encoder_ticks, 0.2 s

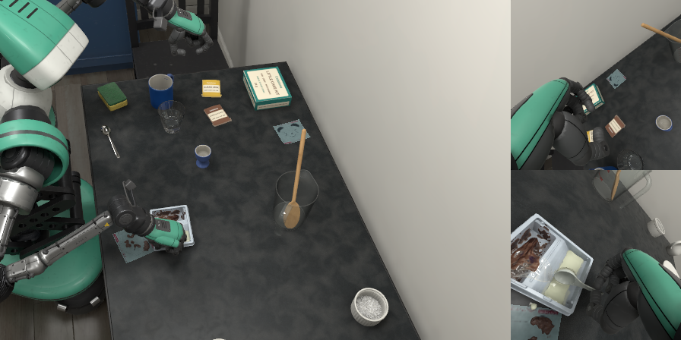R joints -38 58 72 137 66 -73 20, 430 -437 39, -1 -12 -99, 100 -9 0, 0, tips 17 37 106, 19 52 108, 7 43 68, -10 41 61, -21 40 55. L joints 154 4 -81 65 89 -100 61, 564 -70 372, 0 0 -100, -100 0 0, 14, tips 17 -26 106, 17 -67 107, 6 -43 74, -10 -41 66, -22 -39 59. Torso joints 59. Camera 356 -1050 1214, 25 55 -79, 95 -28 11
1617,2713,2869,3608,2794,1220,2278,0,17,37,106,19,52,108,7,43,68,-10,41,61,-21,40,55,3798,2098,1128,2792,3057,914,2744,14,17,-26,106,17,-67,107,6,-43,74,-10,-41,66,-22,-39,59,59

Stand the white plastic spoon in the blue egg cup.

1638,2775,2886,3612,2813,1186,2287,0,17,39,105,19,51,107,6,43,69,-10,41,62,-21,40,55,3798,2098,1128,2792,3057,914,2743,14,17,-26,106,17,-67,107,6,-43,75,-10,-40,66,-22,-39,59,59
